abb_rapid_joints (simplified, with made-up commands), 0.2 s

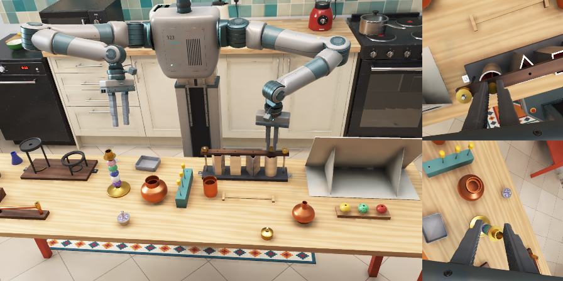R joints 111 48 -106 137 -106 77 34, 532 -197 319, 42 4 -91, 77 -54 33, 39. L joints 81 72 -96 125 -101 79 45, 452 388 151, 0 -1 -100, -16 -99 1, 15. Torso joints 745. Base. Camera 1675 326 1049, -81 -12 -57, -11 99 -6
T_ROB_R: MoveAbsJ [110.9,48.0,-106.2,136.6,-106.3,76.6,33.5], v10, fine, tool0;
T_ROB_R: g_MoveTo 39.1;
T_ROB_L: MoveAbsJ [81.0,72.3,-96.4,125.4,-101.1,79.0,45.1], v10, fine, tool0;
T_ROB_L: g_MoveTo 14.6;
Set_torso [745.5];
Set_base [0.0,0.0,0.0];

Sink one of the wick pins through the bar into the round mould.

T_ROB_L: MoveAbsJ [80.4,72.2,-97.0,125.1,-101.9,78.1,45.2], v40, fine, tool0;
T_ROB_L: g_MoveTo 0.2;
Set_base [0.1,0.0,0.0];
